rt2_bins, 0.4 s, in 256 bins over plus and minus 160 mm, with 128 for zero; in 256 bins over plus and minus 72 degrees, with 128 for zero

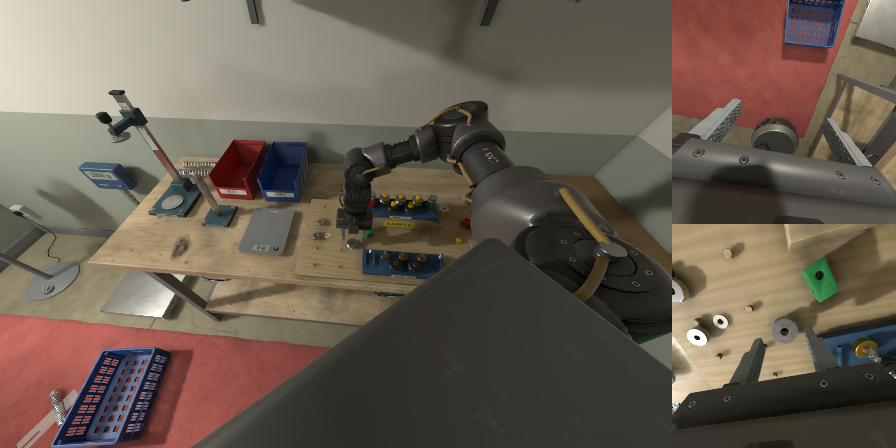R 447 -330 62, 1 0 -100, -62 -79 -1, 54. L 446 759 215, 1 0 -100, 79 -61 1, 110. Base. Head -32 52. Camera 89 -41 697, 54 -33 -78, -54 -84 -1

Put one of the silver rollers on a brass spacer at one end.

0 128 129 110 128 128 128 129 128 128 128 128 128 128 0 128 128 128 128 128
